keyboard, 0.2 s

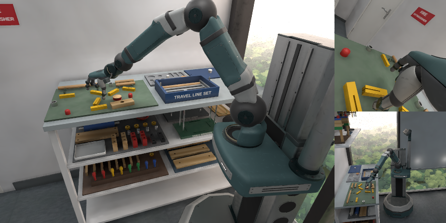R -335 388 877, -27 95 14, -85 -31 42, 54, tips 15 -1 124, 15 94 126, 6 43 74. Base. Camera 460, 0 49 87, 100 -1 0

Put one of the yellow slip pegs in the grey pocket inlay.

> f2 x1
